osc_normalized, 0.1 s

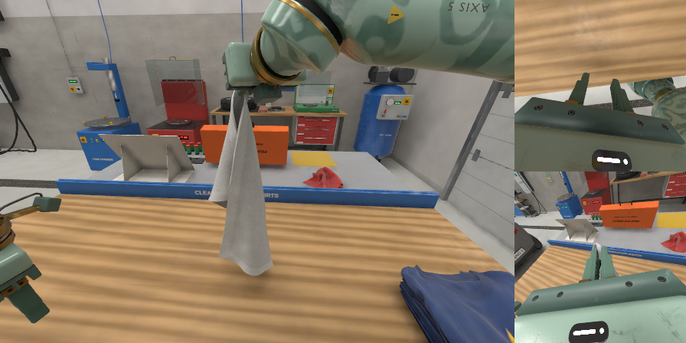R 587 -28 1343, 91 26 -33, 27 -96 0, 6. L 404 325 1043, 2 -2 -100, -51 -86 0, 40. Base. Head -6 26. Camera 172 -9 1369, 90 -9 -43, -10 -100 0

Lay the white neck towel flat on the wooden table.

[0.000, 0.000, 0.000, 0.000, 0.000, 0.000, 0.87, 0.030, -0.026, 0.012, -0.035, -0.029, -0.024, 0.22, 0.000, 0.000, 0.000, 0.000, 0.000]
